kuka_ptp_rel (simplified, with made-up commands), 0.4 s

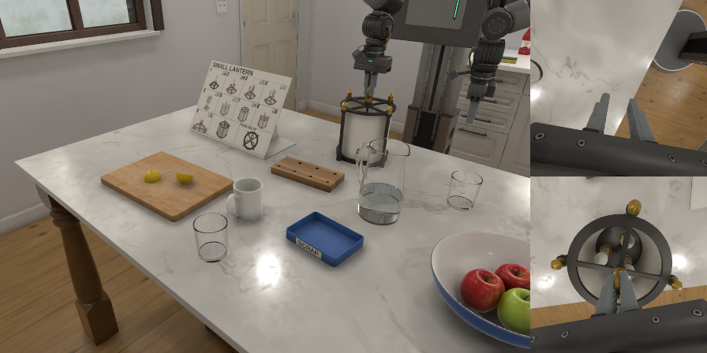R joints 102 -2 -113 73 -70 17 -16, 573 -21 234, 1 0 -100, 4 -100 0, 7. L joints 102 40 -120 118 -66 -2 -97, 450 282 180, -1 0 -100, -99 -13 1, 28. Torso joints 932. Base. Camera 1782 544 622, -67 -57 -48, -65 76 0

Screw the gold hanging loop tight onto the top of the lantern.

R: PTP_REL {A1 -0.19, A2 -0.47, A3 -0.05, A4 -0.86, A5 -0.36, A6 0.20, A7 43.86}
R: GRIP(0.0)
L: PTP_REL {A1 -0.11, A2 0.14, A3 -0.07, A4 -0.30, A5 0.12, A6 0.04, A7 -0.43}
